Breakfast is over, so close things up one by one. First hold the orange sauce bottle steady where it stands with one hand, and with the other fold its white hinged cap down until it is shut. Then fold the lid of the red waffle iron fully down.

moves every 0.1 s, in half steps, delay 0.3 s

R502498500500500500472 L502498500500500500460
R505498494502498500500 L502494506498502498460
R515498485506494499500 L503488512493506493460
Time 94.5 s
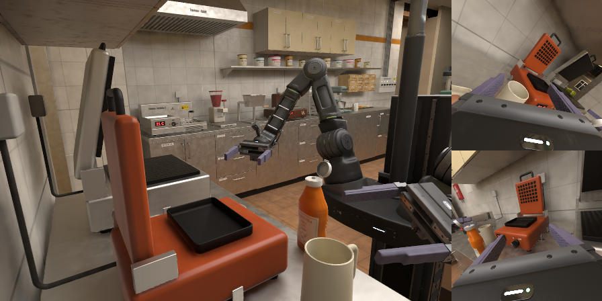C513 R511558461455507411411495545110e593486530 L554558351400507498495459591110e663486382

R522494476510488499500 L504480518489512487500
R528494472512486497500 L506476522485516483460
R529494467514486497500 L506474526483516483460
R531494465514484499500 L506474528482516481460
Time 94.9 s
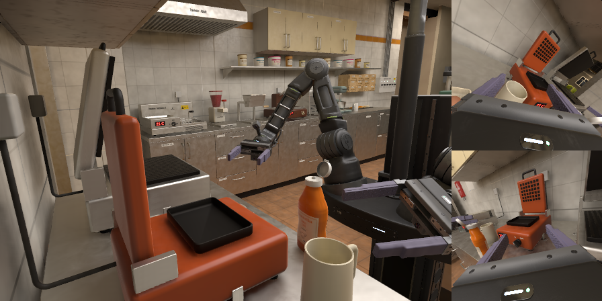C513 R512558459457509410410494542095e594486530 L554557352400510500496461592106e666485384

R531494465514484499500 L506474526482516481460
R529494465514484497500 L508474525482516481460
R529494465514484497500 L508476527482516481460
R531496465514484499500 L509478529482516481460
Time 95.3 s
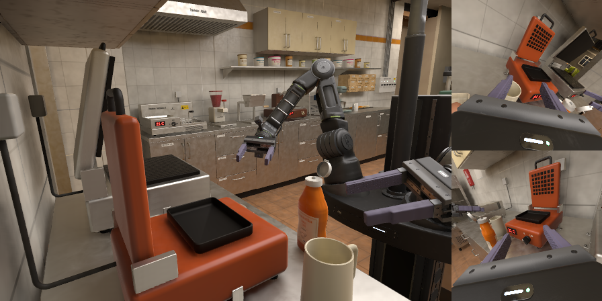C513 R520556451469520407405492530082e600487533 L556551358404525511504475597065e676485391

R529496467514486499500 L509480531482516481460
R529498467514484497500 L509480531482516481466
R529498465514484497500 L509482531483518483500
R529498465514484499500 L509484531482518481500
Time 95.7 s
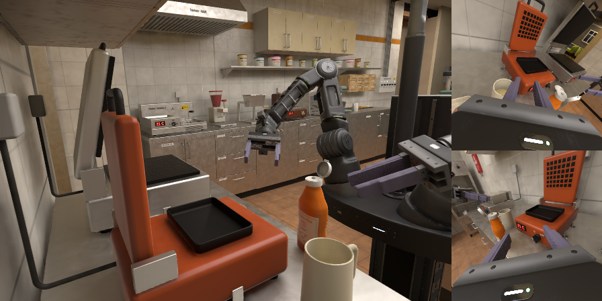C513 R526556443481531407402491517082e603487534 L557546364410540517513487598029e682485397

R531500465514484499500 L509484533482516481500
R529500465512484497500 L511484533482516481500
R529500465512484497500 L511486535484516481500
R527502466514486499500 L511490535484516481500
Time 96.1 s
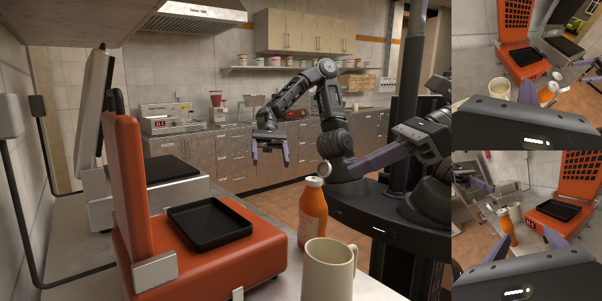C513 R532555436491540409401492506082e603487532 L559542371418553522523497597000e683485401

R527504468514486499500 L511492535483516483500
R527504468514484497500 L511492535483516483500
R527506466514484497500 L511494537482516481500
R525510466514484499500 L511496537482516481500
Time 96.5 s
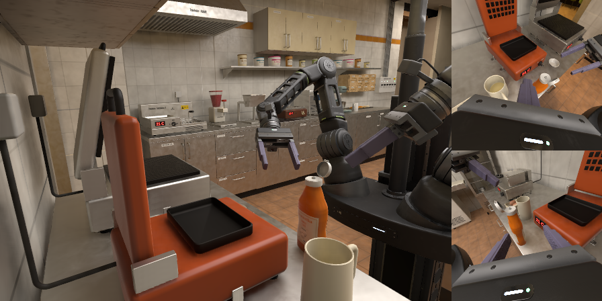C513 R539556428504551414401493492082e600485530 L561539379431569522536506593000e683485404

R521512468512486499500 L511496533485516483500
R520514472510488497500 L510498529487514483500
R516514477510488497500 L510500525489512487500
R509510483508492499500 L508500519491510491500
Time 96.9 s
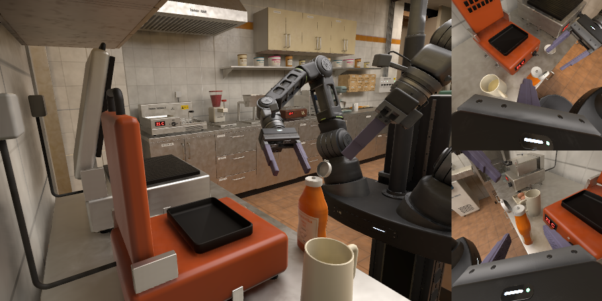C513 R544558420515559421402497479082e594484525 L564538387444580520549513586000e681484405

R505506492504496500500 L505500514496506494500
R504502498
hold
hold
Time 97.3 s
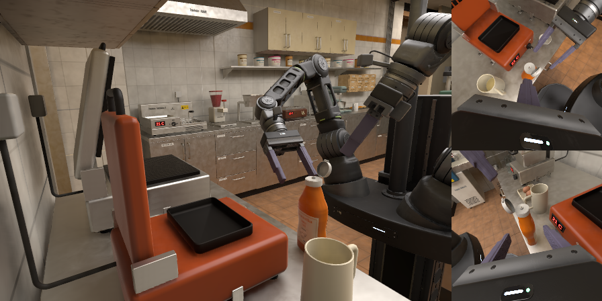C513 R547561415522564426404500472082e588484520 L565538392453586517557515581000e679483404

hold
hold
hold
R502498502 L502498502
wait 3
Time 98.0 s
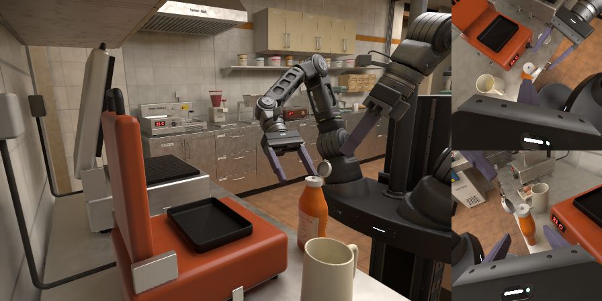C513 R547561415522564427404500472082e587484519 L565538392453587518557514581000e679483403

R504516480500498500490 L504508518496502496500
R509534459500496500500 L507518536491504491500
R515546445500494500500 L506528544489506489500
R519552440500494500500 L504536546489508487500
R519550444 L497538538489508487500
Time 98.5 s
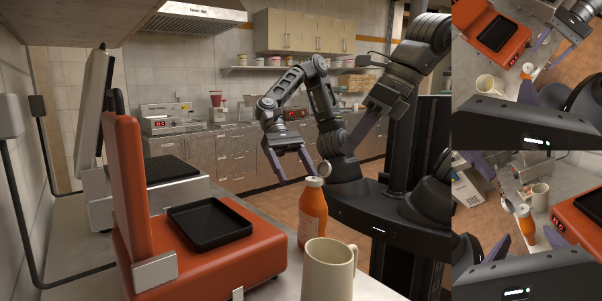C513 R548562413522564427404500471082e586484518 L566539394454587517558515580000e679483404

R518542452 L494536527489506489500
R515530465 L493530517
R510520477 L493522509498502498500
R505508490 L496510504
